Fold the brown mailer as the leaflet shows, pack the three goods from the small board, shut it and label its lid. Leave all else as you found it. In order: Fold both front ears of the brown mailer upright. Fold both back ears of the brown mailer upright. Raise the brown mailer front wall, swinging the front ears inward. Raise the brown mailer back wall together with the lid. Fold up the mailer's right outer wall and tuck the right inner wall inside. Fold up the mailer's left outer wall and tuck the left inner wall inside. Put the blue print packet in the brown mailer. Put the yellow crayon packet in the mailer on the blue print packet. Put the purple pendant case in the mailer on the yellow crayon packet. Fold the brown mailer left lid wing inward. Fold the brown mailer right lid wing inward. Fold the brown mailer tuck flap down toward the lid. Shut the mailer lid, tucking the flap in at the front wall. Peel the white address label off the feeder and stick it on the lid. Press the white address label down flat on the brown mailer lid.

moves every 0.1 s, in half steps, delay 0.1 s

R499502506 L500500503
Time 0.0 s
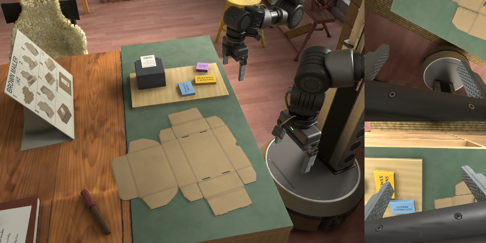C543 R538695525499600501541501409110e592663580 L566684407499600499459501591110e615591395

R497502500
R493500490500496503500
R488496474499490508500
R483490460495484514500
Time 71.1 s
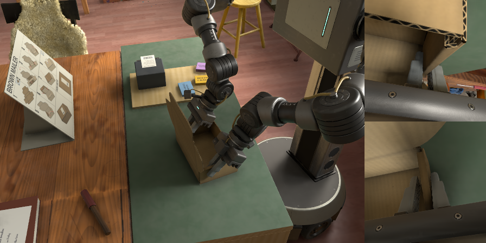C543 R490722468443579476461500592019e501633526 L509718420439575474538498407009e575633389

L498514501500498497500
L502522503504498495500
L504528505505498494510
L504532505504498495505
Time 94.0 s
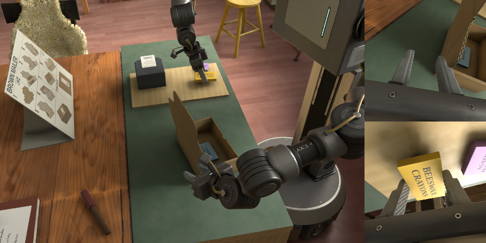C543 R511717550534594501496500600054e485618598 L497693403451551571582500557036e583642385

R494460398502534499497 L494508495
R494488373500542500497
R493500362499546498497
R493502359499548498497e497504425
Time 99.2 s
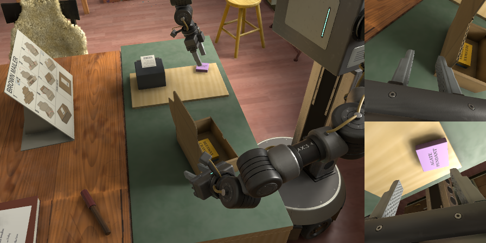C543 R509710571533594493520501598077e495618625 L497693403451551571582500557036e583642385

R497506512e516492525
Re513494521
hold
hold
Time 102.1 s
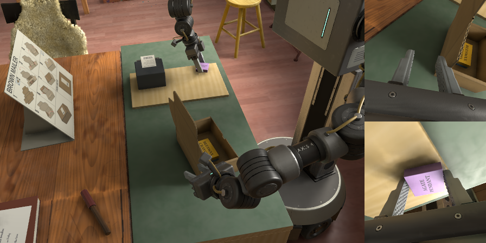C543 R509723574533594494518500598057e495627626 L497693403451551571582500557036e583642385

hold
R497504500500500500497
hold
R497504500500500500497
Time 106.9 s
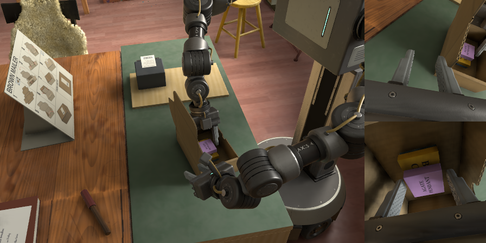C543 R509720449513594468592500538066e500636527 L497693403451551571582500557036e583642385

hold
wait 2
R498472497e485460511
R499438498502500499474
R496412508499500498500
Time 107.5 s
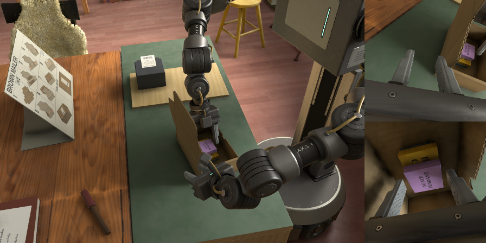C543 R509715449513594468592501538066e500634528 L497694403451551571582500557036e583642385

R491406522493500498500
R473424555481500491500
R458448585471500487500e425490669
R446466606464498482500e436514701
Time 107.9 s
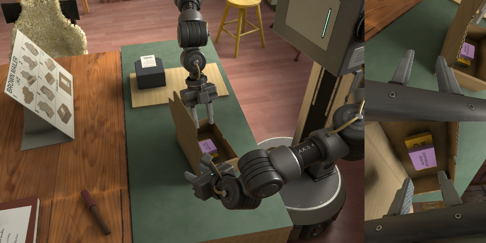C543 R506697457516590459592501538040e492624539 L498693403451550571582500557036e583642384

R444476610461498481500e461528707 Le537506480
R441482605459500481500e481540705
R438482588459500481500
R425486550463498483500
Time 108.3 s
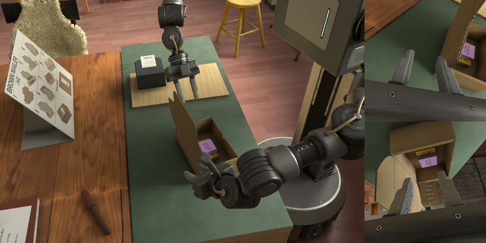C543 R494691480526572436593501538040e483631579 L497693403451551571582500557036e583643385

R418496513467498485500
R425504488473500487500
R436506480481502491500
R464506484489500495500
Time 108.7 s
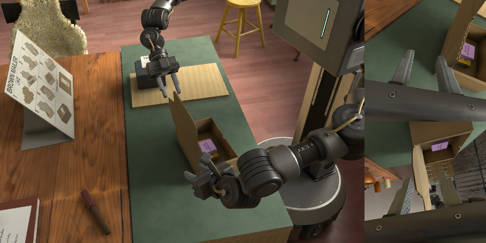C543 R479689483533553422592500539040e485639591 L497693403451551571582500557036e583643384

R485504493
hold
hold
R507506472
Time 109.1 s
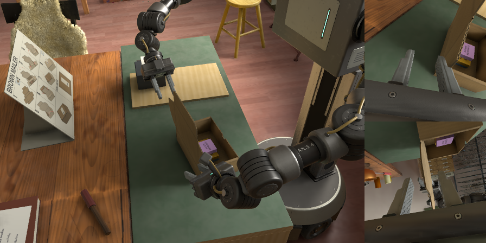C543 R477689482533550420592500539040e485641589 L497693403451551571582500557036e583643384

R519506444
R529506422e498496464
R532504412
R530504419500502500500
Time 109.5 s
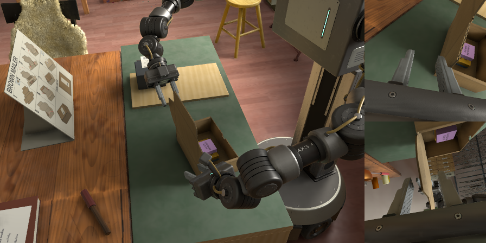C543 R482689470534550420592500539040e485642582 L497693403451551571582500557036e583642385

R521506437
R507504465
R499504488
R496504498
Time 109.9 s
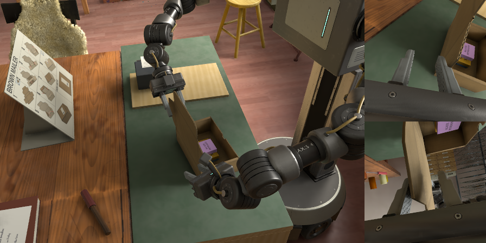C543 R486689459533550420592500538040e485643571 L497693403451551571582500557036e583642385

R496504498500500500460
hold
hold
hold
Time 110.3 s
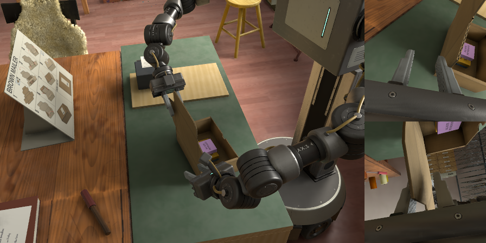C543 R486689459533550420592501538019e485643571 L497693403451551571582500557036e583642385

hold
hold
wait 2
R496506498 L508508504503504500504
R496508498 L523506515503510500510
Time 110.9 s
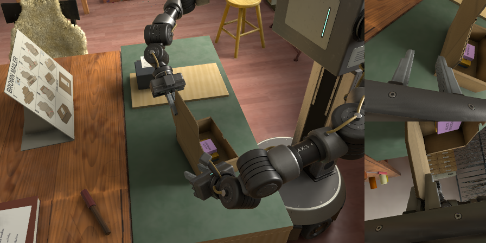C543 R486689459533550420593501538003e485643571 L497693403451551571582500557036e583642385

L528506524502516499500
L521506532500520500513
L509508543502522499500
L500508547502520499500
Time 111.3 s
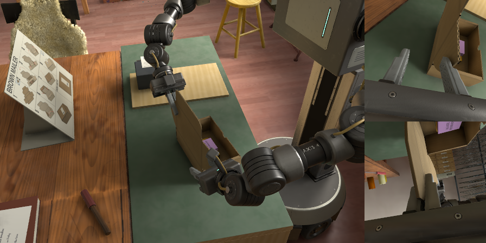C543 R486689459534550420592501540003e485643571 L504693408457550575587500549050e586642383

L494506546502514499500
L492506543502510499497
L488506538
L486506532502502499487
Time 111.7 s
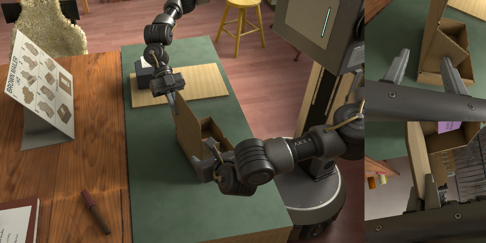C543 R486689460534550420592500539003e485643571 L505693418466550580592500539051e583642384

L481506529
L479506525500500500480
L477498522
R498508497502500499533 L474492519502500499483
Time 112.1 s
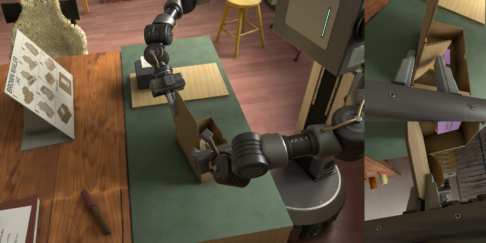C543 R486689459533550420593500538003e485643571 L503693425467550580592500538024e583644385

L478494511
R495508496500500500500 L484500505502500499497
R492504503
R490502510 L494504495
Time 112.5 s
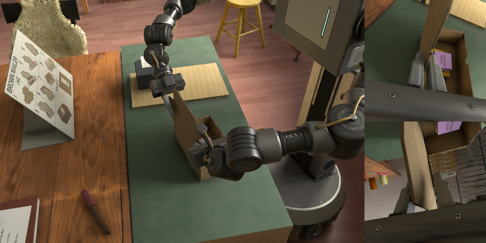C543 R486690459533550420592500538035e485644571 L500691428467550580592500539006e581644386

R485502523
R480504540
R469506560
R463506574
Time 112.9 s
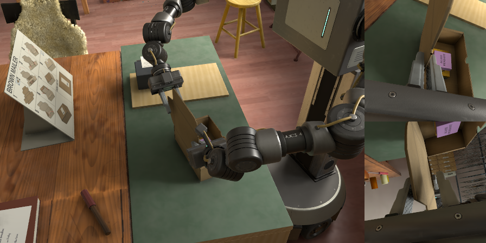C543 R484689465533550420592500538036e485643576 L500691427467550580592500539006e581644386

R462506580e501480589
R459508572
R439518532
R424528491
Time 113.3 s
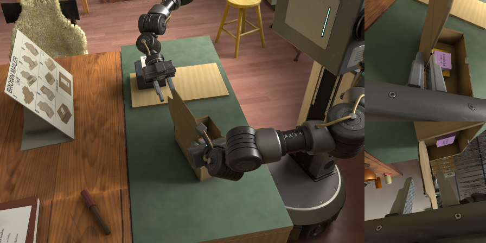C543 R476690481533550420593500538036e485641588 L500691428467550580592500539006e581644387

R445524469
R478514464 L494506495503500500507
R507506455 L495504496
R519504449
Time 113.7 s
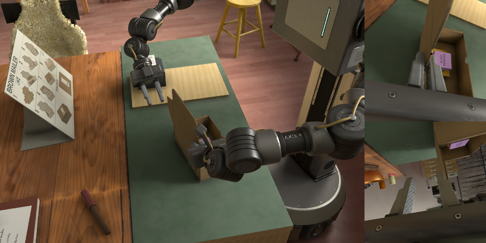C543 R467693478533550420592500538036e485641578 L499691427467550580592499539006e581644386

R513506461
hold
hold
hold
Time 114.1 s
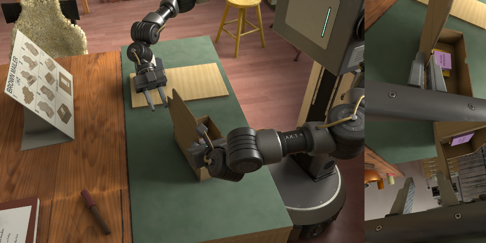C543 R470693471533550420592500538036e485642573 L500691427466549580592500539006e581644386

hold
hold
hold
hold
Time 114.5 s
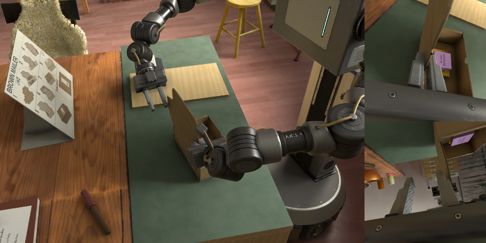C543 R470693471533550420592500538036e485642574 L500691427466550580592500539006e581644386

hold
L493504498
hold
L493504498
hold
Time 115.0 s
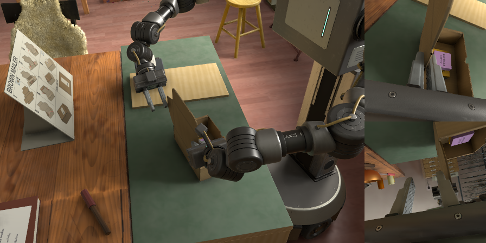C543 R470693471533550420592500538036e485642574 L499691427466550580592500539006e581644387

hold
R504504505500496500505 L493504498502500499490
R515504511500494500512
R525504507
R533506498502498499506 L494506495
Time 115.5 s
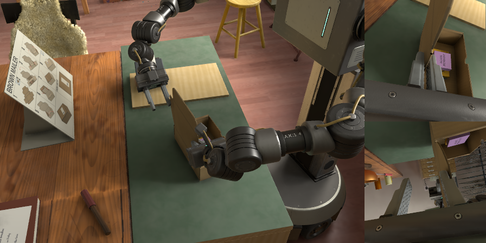C543 R472693472534550421592501540047e485642575 L500691428467550580593500538006e580644387

R537506486
R535506474
R532506469e498496514
R528504470500498500495
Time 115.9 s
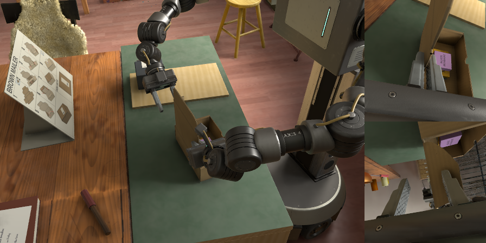C543 R480693470535550421591500541052e485644577 L500691427467550580593500538006e580643387

R522504472
R518504470499500498485
R512504469
R506504468500500500466
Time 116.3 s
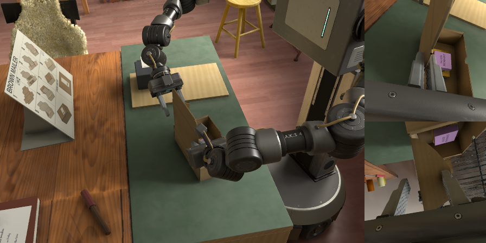C543 R485693464536550421591500541052e485644574 L499691427466550580592500539006e580644386

R502496466500500500500
R499490468500500500470
R496492478
R496498488 L493506500499500498500
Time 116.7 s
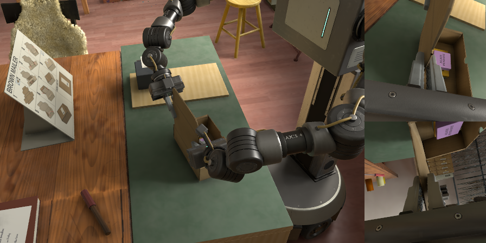C543 R486692459536551421591500541007e486644569 L500691427466549581592500539006e581644386

hold
hold
R497502492 L496518501499496498510
R495504494 L500524497499492498524
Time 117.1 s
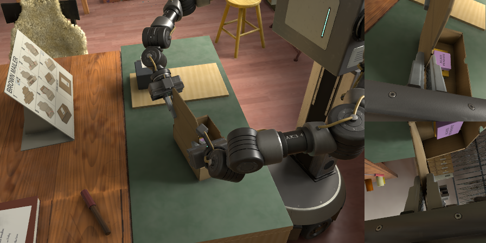C543 R485692459536551421591500542007e486644568 L500690427466549580592500539006e581644386

R494502492 L512522486
L520514473498496497528
L517506463
L508504454
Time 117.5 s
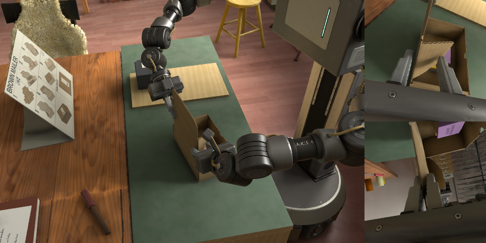C543 R485692458536551421591500542007e486643567 L504693424463550578590500543039e586647383

L488494449
L466482450499500498489
L444466464491500494500
L431456484486500491500
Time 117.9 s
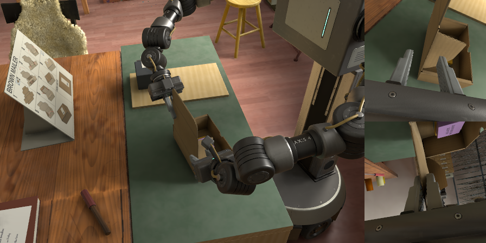C543 R485692458536550421591500542007e486644567 L501689414463551578590500543039e583641384

L425450510480502490500
L431454531479502488500
L445458553481500487500
R496504498 L456466569482500489500
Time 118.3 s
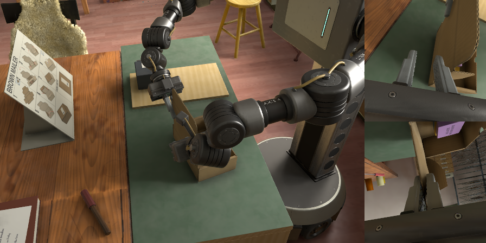C543 R485692458536550421591500541007e486644567 L488677418467564569590500543028e566626396

L461468576484500492500
L464470573487500492500
L471476561487500492500
L475480548491502494500
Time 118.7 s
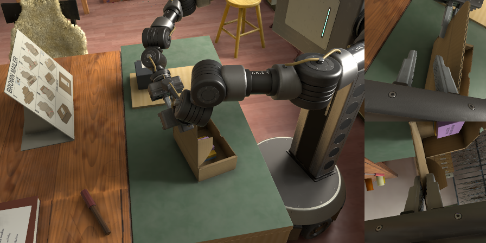C543 R485692458536550421591500541007e486644568 L482670435471574561590500543028e561620402

L495488531495502496500
L515496517
L531502512500500503500
L538508514499500506500
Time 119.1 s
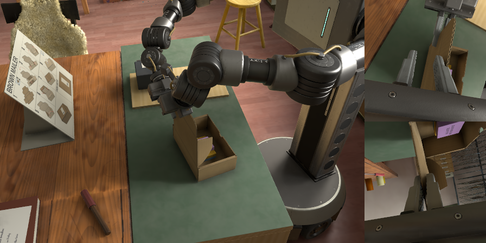C543 R485692458536550421591500541007e486644568 L484667441472577558590501543028e560618403

L536518516496500508500
L535530517494502512500
R490500497499502498500 L529540516491502519500
R492496496499502498495 L524548512489502523500
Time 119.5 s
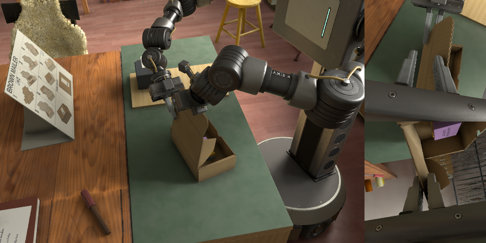C543 R486693458536551422591501542009e486644567 L492669445465576555590511543027e570625392

R491496494499502498495 L515552507488502521500e552534462
R492496496499502498495 L504552502490500517500e542526472
L497544500493500510500
R493500498499502496500 L498538501496502505500
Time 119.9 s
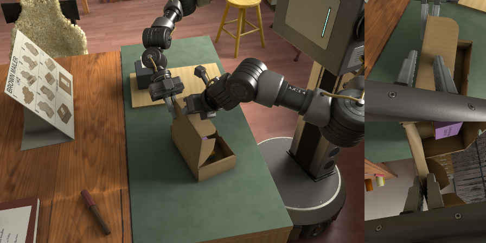C543 R486692458535551422591501542008e486643567 L495676446453573550587527542027e579633386

R493500498 L499528498
L500524500
hold
hold
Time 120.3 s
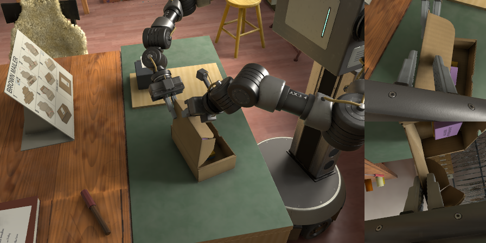C543 R486692458535551422591501542008e486644567 L495678446451572549586530541027e580636385

hold
hold
R492508496500498493500 L496508498494498505500
R489514495502496489500 L492498499491496512500
R488514494505498489500 L494498499492498513500
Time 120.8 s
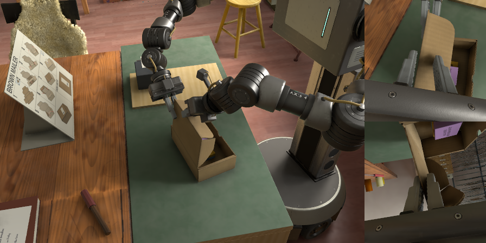C543 R485692458537551422590500543008e486644567 L494678446449572548585533541027e581636385

R486510491506500491500 L497502500494500509500
R485508489505502494500 L497508500498502501500
R485508489 L494512499501502494500
R487508492 L494516499505502486500
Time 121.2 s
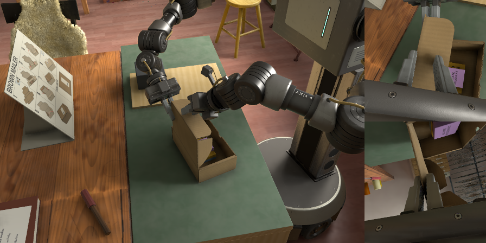C543 R484693458542549423589494545007e487644562 L494676446443569544582540541027e583636384

R489508495 L494520499509502481500
R492504496502502503500 L493526498507500485500
R493502498501502504500 L494530499503500490500
R493502498501502504500 L497524500
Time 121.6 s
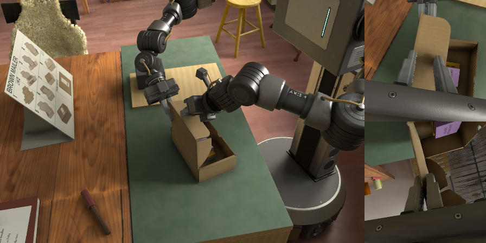C543 R483693457541549423589495545007e487643562 L494678446450572548585531542028e580636385

hold
hold
hold
R498504504500502503505
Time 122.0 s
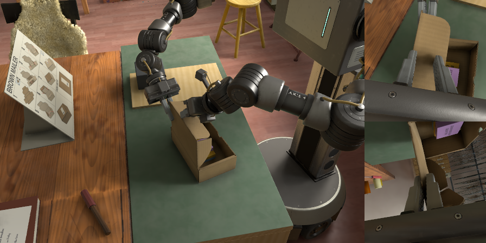C543 R483693457540550423589497545006e487643562 L494678446450572548585531542028e580636385

R502506513498502504524
R500506527498502504500
R494504539500502503533
R482508540
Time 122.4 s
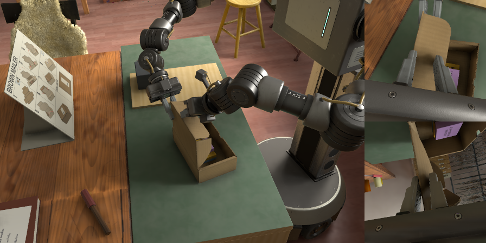C543 R484693460538550422590500544022e486644567 L494679447450572548585531542028e580636386

R478512538504500499540
R491522539518498507540
R513532538533498515500e488446528
R525540534543500521500e491438514
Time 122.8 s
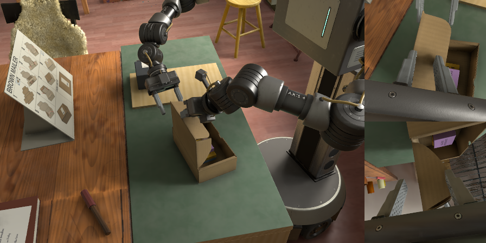C543 R482694469536555425590500544069e485642575 L494679446450572548585531542028e580636386

R530548528545500521500e494444492
R529556516541500519500e497458472
R525556504535500517500
R522552499528500512500 L494518495499500496500
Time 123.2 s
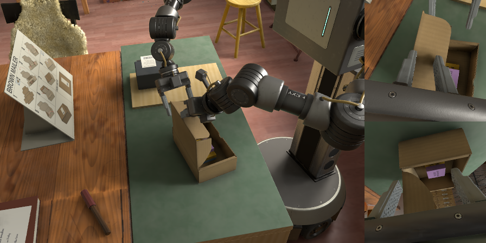C543 R489703476526579445590501543080e484633570 L494679447450572548585531542028e580636386

R514542495520500507500
R507536492
R503530488
hold
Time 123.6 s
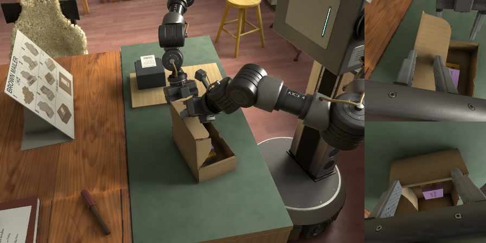C543 R494711476520588457590500543080e485633561 L494679446450572548585530542028e579636386

hold
R495512494502498499500
hold
hold
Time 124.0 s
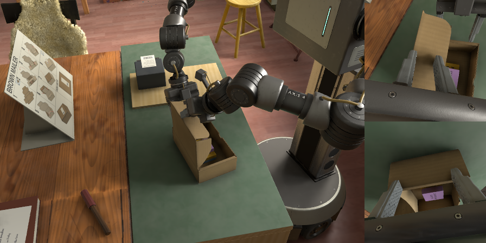C543 R494712475520588457590501543080e486634561 L494679447451572548585530542028e579636386

R497514492 L500504497496504505500
R497516492 L503494498492506513511
L496492495
R498516494503500498500 L487500492498502501528
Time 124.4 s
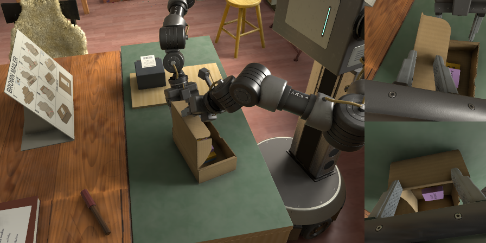C543 R494712475520588457590501544080e486634561 L494678447449571548585534540028e581636384

L485512493505502486500
L493522498511502475509
L507534502514500468500
L520540507515500467492
